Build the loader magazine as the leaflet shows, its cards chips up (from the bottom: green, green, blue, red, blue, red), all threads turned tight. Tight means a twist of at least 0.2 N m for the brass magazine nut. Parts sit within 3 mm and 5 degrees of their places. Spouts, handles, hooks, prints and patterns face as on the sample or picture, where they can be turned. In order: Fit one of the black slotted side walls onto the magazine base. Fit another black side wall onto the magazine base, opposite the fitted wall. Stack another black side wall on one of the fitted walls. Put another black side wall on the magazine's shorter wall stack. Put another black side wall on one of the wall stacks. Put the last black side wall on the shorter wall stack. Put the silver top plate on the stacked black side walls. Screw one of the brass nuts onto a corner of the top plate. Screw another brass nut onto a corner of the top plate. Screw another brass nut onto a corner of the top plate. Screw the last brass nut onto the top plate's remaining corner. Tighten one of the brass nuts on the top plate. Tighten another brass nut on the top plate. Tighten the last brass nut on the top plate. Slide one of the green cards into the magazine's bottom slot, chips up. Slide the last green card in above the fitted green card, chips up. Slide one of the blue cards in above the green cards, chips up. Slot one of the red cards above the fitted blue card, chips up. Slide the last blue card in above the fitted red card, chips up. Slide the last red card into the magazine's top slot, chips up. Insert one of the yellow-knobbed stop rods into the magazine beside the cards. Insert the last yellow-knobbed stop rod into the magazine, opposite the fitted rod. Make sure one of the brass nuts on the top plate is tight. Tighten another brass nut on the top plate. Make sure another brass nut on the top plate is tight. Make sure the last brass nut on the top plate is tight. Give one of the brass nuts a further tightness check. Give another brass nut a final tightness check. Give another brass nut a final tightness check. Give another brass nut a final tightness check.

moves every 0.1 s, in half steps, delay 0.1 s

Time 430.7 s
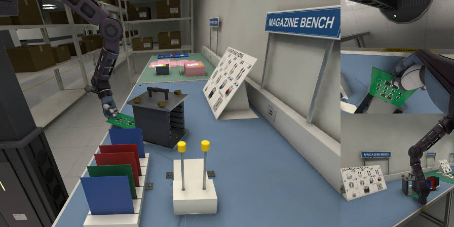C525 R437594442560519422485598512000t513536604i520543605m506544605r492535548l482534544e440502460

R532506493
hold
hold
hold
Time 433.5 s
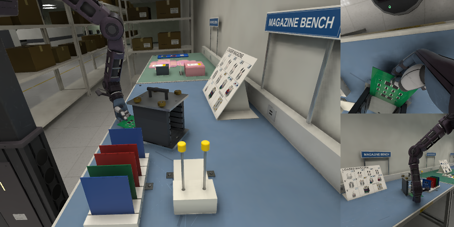C525 R447595438559519421485598512000t513536604i520543605m505544605r492535547l482535543e444501456

R543506474517500533500t503522489i497488494m499488493
R547506472518500534500t502519491i496490496m499490494
R550506472517500533500t500517492i495491496
R553504471516500527500t499515493i495491496m499491495
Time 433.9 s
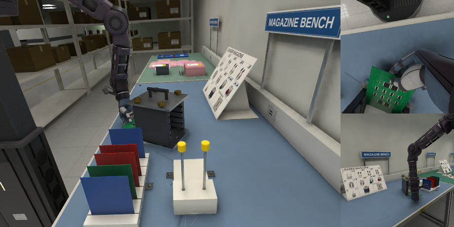C525 R455597433553538424466591522000t514536604i522545606m504543605r491536547l481535543e452494449

R549504473511500517500t500513495i496489496m501493496
R538502480i496490496
R520500488t499512495i496489495
Rt499512495i497488495
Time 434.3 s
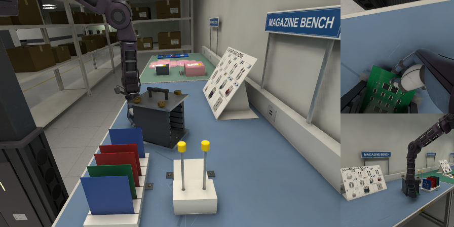C525 R463598429549548427457586528000t514535604i520546606m505543605r491536547l481535543e455492445

hold
Rt499512496m499494497
Ri497489496
Rt499506498i498495498m500497498
Rt500500499i499500500m501500500
Rt500498500i500502500m501502500
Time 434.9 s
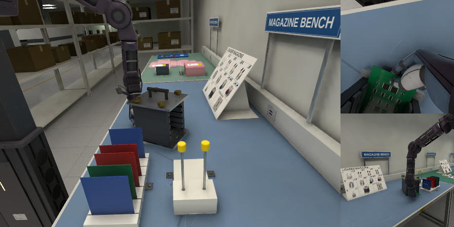C525 R464598429549548427457586528000t514534604i520547606m505544605r491536547l481535543e455492445

Rt500496500i500504500m500504500
Rt499493500i500508499m500508499r500500501l500500501
Rt499491500i500506499m500507500r501497503l501498504
Rt499496500i500503499r500499504l500499503
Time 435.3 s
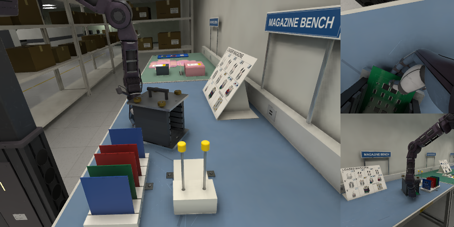C525 R464598428549548427457586528011t513528604i520553605m505550604r491535548l482535544e455492445

Rt500499501m500503501r500498504l501498504
Ri500499500m500503501r500500505l500500503
Rm500504501l500500501
R492500504498498499500l500500501
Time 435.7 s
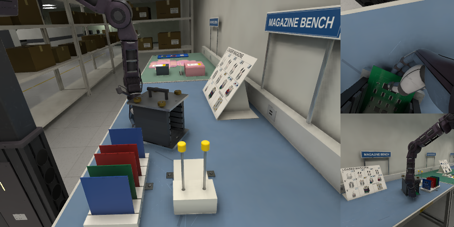C525 R464598428549548427457586528013t513526605i520553605m505551605r492534554l482534548e455492445

R481500510498494499500r500500502l500500501
R471496512500486500500m500504501
R468490510500478500500
R473482504500474500500l501500501
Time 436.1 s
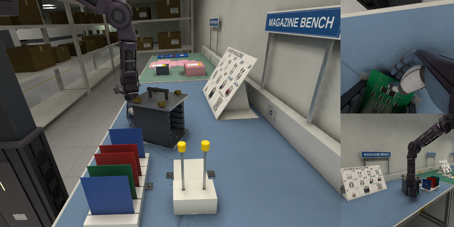C525 R460597430554548431455586525014t513526605i520553605m505554606r492534555l481534549e455491446

R483478499498474499500m500500499l501499501e509484508
R491482495500482500500m500498499
R497488497500490500500
hold
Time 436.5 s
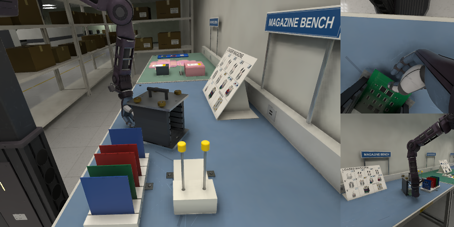C525 R459594430562548438452586519014t513526605i520553605m505553605r492534556l482533550e457489446

hold
R497500500
R498500499
R511500493503500505500
R526498485505500512500
R538498477507500516500
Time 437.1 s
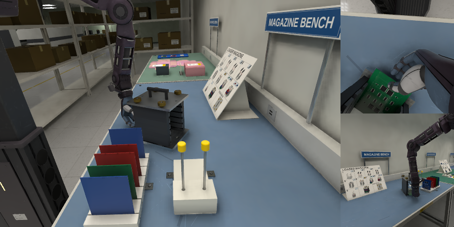C525 R460594429562550439450585519013t513526605i520553605m505553605r492534556l482533550e458487445

R542498475509500518500
R536498478508500512500
R529496485
R520498488
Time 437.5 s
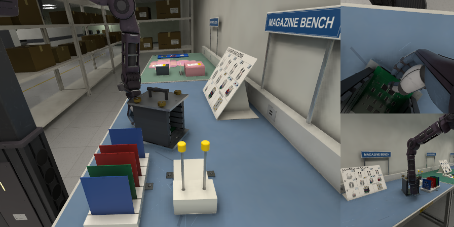C525 R467594425556559442442578523013t513526605i520553605m505553605r492534556l482533550e460484442

R518498491500500500500
R510498495
R503498497
hold
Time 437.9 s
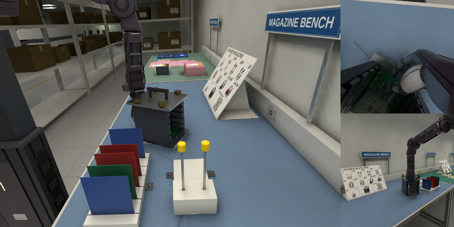C525 R470594424556559442442578523013t513526605i520553605m505553605r492534556l482533550e460484441

hold
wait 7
R500498500
hold
hold
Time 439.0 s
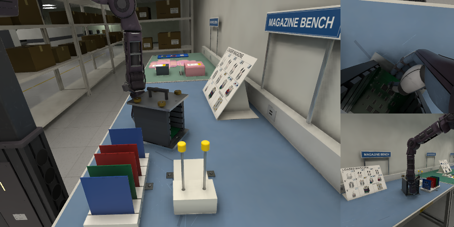C525 R471594424556559442442578523013t513526605i520553605m505553605r492534556l482533550e460484441

hold
hold
R498500499
hold
hold
R498498499
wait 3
R480496512i500499500m500499500
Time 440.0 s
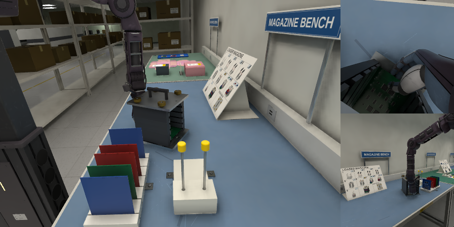C525 R471594423556559442442578523013t513526605i520553605m505553605r492534556l482533550e460484441

R459490520499498502500
R435466518496486507500
R425436505493472515500
R426404485489456522500
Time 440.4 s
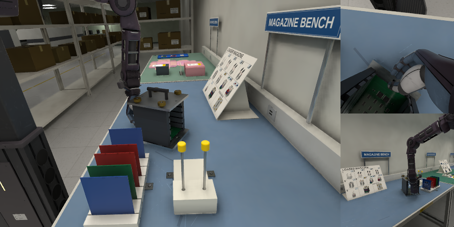C525 R461589426558560445437576517012t513526605i520552605m505552605r492534556l482533550e462480441

R435388469485444530500
R444386445483436533500
R449394423480430536500
R460416398479428537500
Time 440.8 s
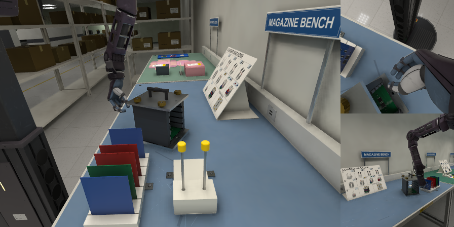C525 R451568418564568464424562483012t513526605i520552605m505552605r492534556l482533550e467465435

R471440379479428537500
R483466365480432536500
R492482360483438533500
R502494358484440531500
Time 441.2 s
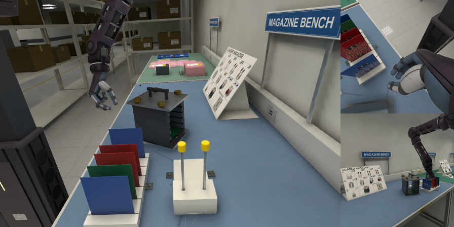C525 R447561395559579483429540442012t513526605i520552605m505552605r492534556l482533550e468461430

R509498359483440530500
R517500362483438530500
R524500363483438533500
R534502367484440531500e483552467
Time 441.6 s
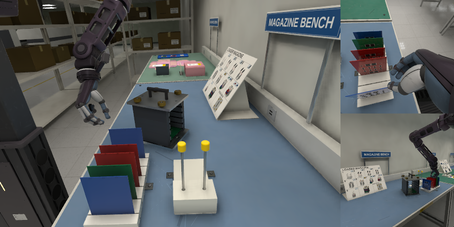C525 R450561368546589495452520415012t513526605i520552605m505552605r492534556l482533550e466469427

R541506370484442531500
R543506377484444528500
R546508387485446527500e474548444
R539504407488456521500
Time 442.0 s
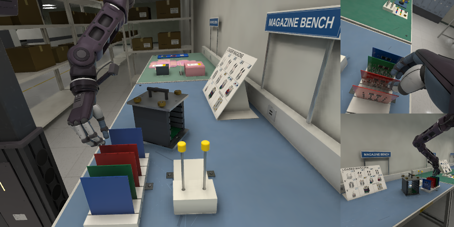C525 R457563345528596500484505401012t513526605i520552605m505552605r492534556l482533550e461480418

R530502431491466516500
R515502463495480509500
R505500488497492503500
hold
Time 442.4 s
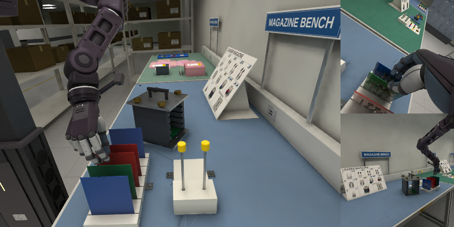C525 R461563335520598500500500400012t513526605i520552605m505552605r492534556l482533550e459483412

hold
hold
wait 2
R499500504
R500500506
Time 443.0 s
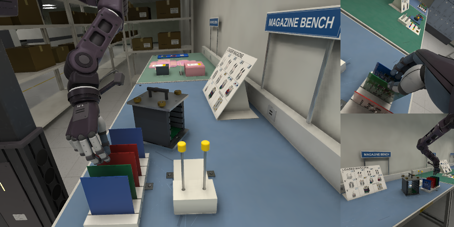C525 R461563335521598500500500400012t513526605i520552605m505552605r492534556l482533550e459483413

hold
hold
hold
R497518503
R497538503
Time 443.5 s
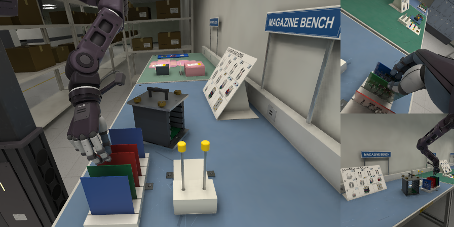C525 R462563335521598500500500400012t513526605i520552605m505552605r492534556l482533550e459483413

R497550503
R496542502
R496526502
R497510503
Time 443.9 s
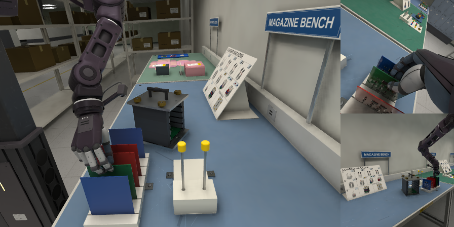C525 R462572335521598500500500400012t513526605i520552605m505552605r492534556l482533550e455489411

hold
hold
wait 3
R497496500
hold
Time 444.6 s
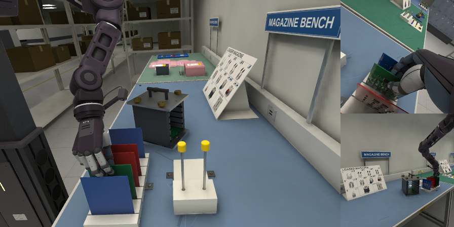C525 R462573335521598500500500400012t513526605i520552605m505552605r492534556l482533550e455489411

hold
hold
Rt500506500i500495500m500496500
hold
Rt500506500i500495500m500495500
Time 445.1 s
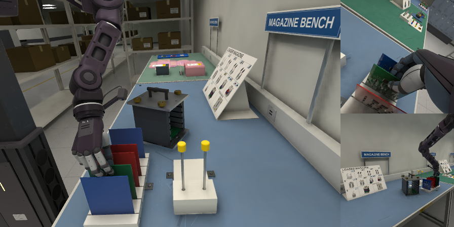C525 R462572335521598500500500400006t513530605i520548605m505549605r492534556l482533550e455489411

Rt500506499i500495500m500495500
Ri500495500m500495500
Rm500495500
Rt501515494i498493497m499494497r500500499l500500499
